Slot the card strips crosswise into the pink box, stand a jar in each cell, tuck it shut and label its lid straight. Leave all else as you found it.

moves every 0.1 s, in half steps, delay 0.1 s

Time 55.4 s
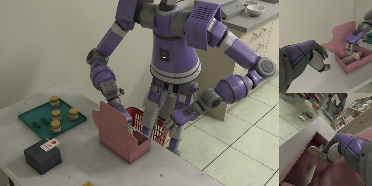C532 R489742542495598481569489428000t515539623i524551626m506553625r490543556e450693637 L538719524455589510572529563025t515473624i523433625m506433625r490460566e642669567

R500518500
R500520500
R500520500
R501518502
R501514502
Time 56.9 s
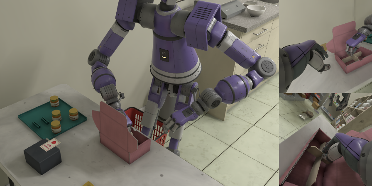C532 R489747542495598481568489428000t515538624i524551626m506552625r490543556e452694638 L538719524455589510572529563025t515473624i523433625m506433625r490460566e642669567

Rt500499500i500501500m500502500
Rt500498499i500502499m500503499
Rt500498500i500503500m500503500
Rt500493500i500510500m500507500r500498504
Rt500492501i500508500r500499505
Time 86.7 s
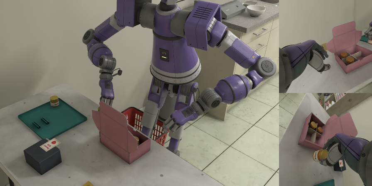C532 R465728572467593487536500407037t516519624i524570625m506572625r490542556e443682669 L538719524455589510572529563025t515473624i523433625m506433625r490460566e642669567

R540500401
R512506404500502500500t500518496i499493498r500501500
R500514419
R496516449500502500500
R498512476
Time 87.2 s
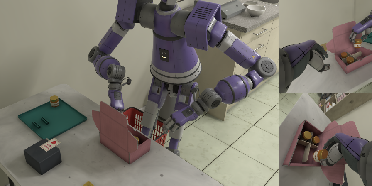C532 R475728551467593487537500407037t516519624i524570625m506572625r490543556e451694645 L538719524455589510572529563025t515473624i523433625m506433625r490460566e642669567

R499506494
hold
R499502503
hold
hold
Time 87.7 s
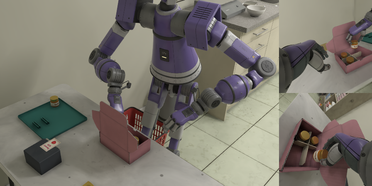C532 R475730546466593487536500407037t515519624i524570625m506572625r490543556e452695642 L538719524455589510572529563025t515473624i523433625m506433625r490460566e642668567

hold
R502514499
R503530498t499517497m500489497
R503548498
R502556499
R500556500
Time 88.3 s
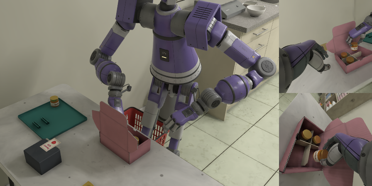C532 R475736546466593487536500407037t515519624i524570625m506572626r490543556e454696643 L538719524455589510572529563025t515473624i523433625m506433625r490460566e642668567

R500546500
R500536500
R501528502
R500518500
R500510500
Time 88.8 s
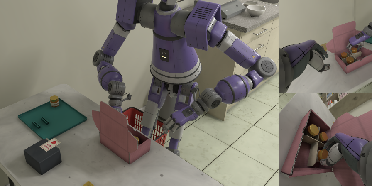C532 R475748546466593487536500407037t514519624i524570625m506572626r490543556e457698645 L538719524455589510572529563025t515473624i523433625m506433625r490460566e642668567

R500504500
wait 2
Rt500509498i500497499m500494498
Rt501500500i500499500m500499500
Rt500499500i500501500m500501500
Rt500499500i500502500m500502500
Rt500499500i500503500m500503500
Rt500498500i500503500m500503500
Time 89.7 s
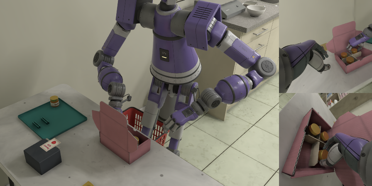C532 R475749546466593487536500407041t515516625i524571625m506574626r490543556e458699645 L538719524455589510572529563025t515473624i523433625m506433625r490460566e642668567

Rt500497500i500503500
Rt500499500m500503500r500499502
R500494500t500501500i500502501m500502500r500499505
R500482500r500497506
R499466503i500502501r500498506
R498452508t500501500i500501500m500499500r500499505
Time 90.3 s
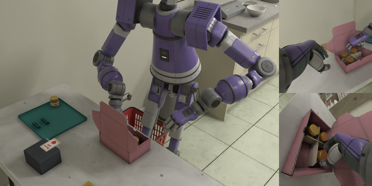C532 R475747546466593487536500407046t515516625i524576626m506578626r490541561e457698645 L538719524455589510572529563025t515473624i523433625m506433625r490460566e642668567

R495442528
R491438558r500500502
R480444583500502500500
R463454592
R445470589502504499500
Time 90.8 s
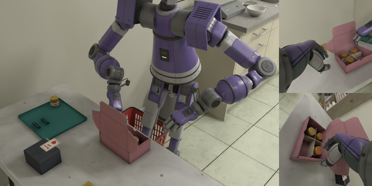C532 R472732559466593487535499406045t515516625i524577626m506577626r490540566e451693654 L538719524455589510572529563025t515473624i523433625m506433625r490460566e642668567

R427488583502504499500
R417498577500506500500
R411504574500506500500
R410506572500506500500
R409508570500506500500
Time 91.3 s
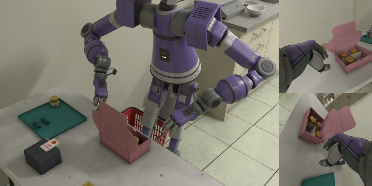C532 R452730580466593488531499405045t515516625i524577626m506577626r490540566e439673676 L538719524455589510572529563025t515473624i523433625m506433625r490460566e642668567

R409508570500506500500
R410508568501506502500
R409508566501506502500
R407508567500508500500
R410508565
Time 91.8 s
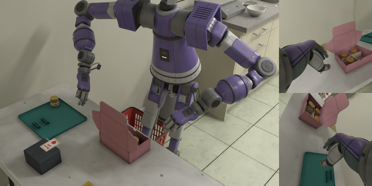C532 R428732598465593490526499403045t515516625i524577626m506577626r490540566e431644685 L538719524455589510572529563025t515473624i523433625m506433625r490460566e642668567

R419508560502504499500
R428506552502506499500
R450504538
R475502521
R489502513
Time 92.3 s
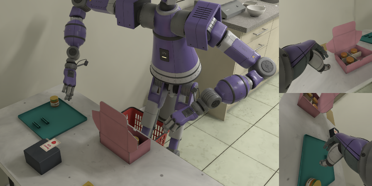C532 R411733611465593492523500403045t515516625i524577626m506577626r490540566e429630683 L538719524455589510572529563025t515473624i523433625m506433625r490460566e642668567

R488502511500502500500
R487502510
R489502509
R487500510
R486500512500502500500
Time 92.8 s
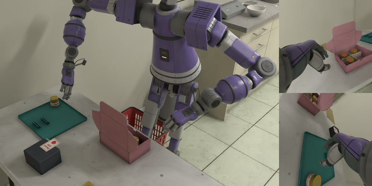C532 R408734613465594492522500402045t515516625i524577626m506577626r490540566e430631685 L538719524455589510572529563025t515473624i523433625m506433625r490460566e642668567

R486500512e508508514 Le499500498
R485502511e509512516 Le498500501
R486502508e511514515 Le500500500
R487502510e510512513 Le501500502
R487500510e508506509
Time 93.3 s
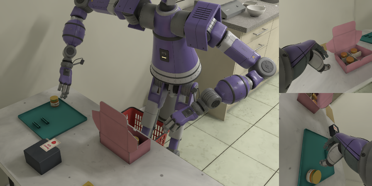C532 R404734616465593492521500402045t515516625i524577626m506577626r490540566e432633688 L538719524455589510572529563025t515473624i523433625m506433625r490460566e642669567

R486504512500502500500e507510508 Le500500500
R472506523
R452504532500504500500
R443510542500504500500
R445514541500504500500
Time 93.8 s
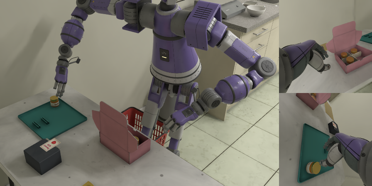C532 R396735622465594493519500402045t515516625i524577626m506577626r490540566e434636691 L538719524455589510572529563025t515473624i523433625m506433625r490460566e642668567

R453518534500504500500e489504485
R471516519e486498480
R490512506
R498506501
hold
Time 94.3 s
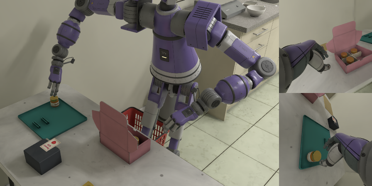C532 R388738627465594494517500401045t515516625i524577626m506577626r490540566e432637688 L538719524455589510572529563025t515473624i523433625m506433625r490460566e642668567

hold
hold
R503514501t500495500i500505500m500505500
R503526501i500506500m500506500
R501534502t500495500
R499540503
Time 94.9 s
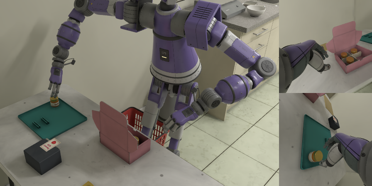C532 R389740628465594494517500401050t515514625i524579626m506579626r490540566e431637686 L538719524455589510572529563025t515473624i523433625m506433625r490460566e642668567

R500536500
R500530500
R500516500
R500506500
hold
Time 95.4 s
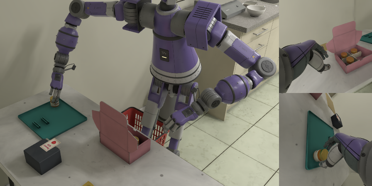C532 R389749628465594494517500402057t515511625i524583626m506583626r490540566e426639677 L538719524455589510572529563025t515473624i523433625m506433625r490460566e642668567

hold
Rt500506500i500495500m500494500
hold
Ri500495500m500494500
Rt500504500i500495500m500494500
Rt500504500i500494500m500494500
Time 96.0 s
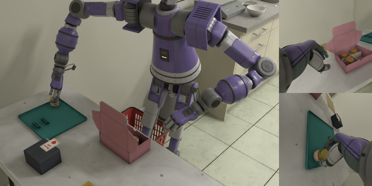C532 R389749628465594494517500401046t515516625i524578626m506577626r490540566e426639677 L538719524455589510572529563025t515473624i523433625m506433625r490460566e642668567

Rt500504500i500494500m500494500
Rt500499500i500494500m500499499
Ri500494500
Rt501506499i499498499m500496498
Rt501515498i499497499m500493499r500500498
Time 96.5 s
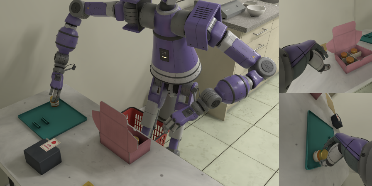C532 R389749628465594494517500401041t515516625i524570626m506573625r490540566e426639677 L538719524455589510572529563025t515473624i523433625m506433625r490460566e642668567

Rt501517498i499497499m500493499r500500497
Rt501514498i499495499
R500494500i499494499m500492498r500500497
R500484500t501514497r500500497
R507468496i500493498
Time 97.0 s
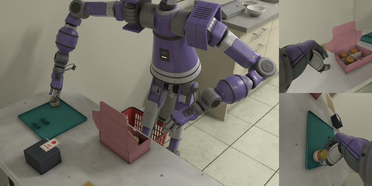C532 R389749628465594494517500402038t515519625i523571626m506572626r490540562e426639677 L538719524455589510572529563025t515473624i523433625m506433625r490460566e642668567

R518452487500498500500r500500497
R537450472t500515497m500491497e530492557
R559460455500496500500t500518497i499493499m500490497r500501497e519486533 Le502498499
R573472447500496500500t500519496i499492499e505484513
R578482447500494500500e497486499 Le502500499
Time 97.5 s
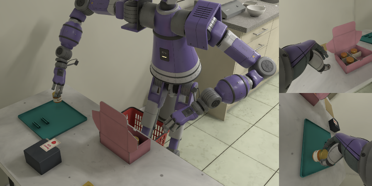C532 R396738623465593493518500402037t515519624i524571625m506571625r490541558e432636688 L538719524455589510572529563025t515473624i523433625m506433625r490460566e642668567

R570478444r500501499e493488492 Le500502500
R572488448500496500500t501518496e489500485
R579484441500494500500
R585482435r500501499
R586486437499494498500
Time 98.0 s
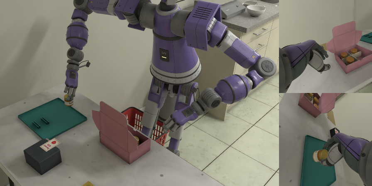C532 R415734608465593492522500403037t515519624i524570626m506572626r490542556e430635686 L538719524455589510572529563025t515473624i523433625m506433625r490460566e642668567

R589486433499494498500
R586488437500494500500
R590488435
R584488438500496500500
R586488437499494498500
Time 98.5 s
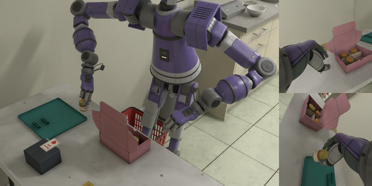C532 R438731592465593491526500404037t515519624i524570626m506572626r490543555e427643677 L538719524455589510572529563025t515473624i523433625m506433625r490460566e642668567

R586488437500494500500
R588490436500494500500
R586490437
R588492436498496501500
R586494437500494500500e514556403
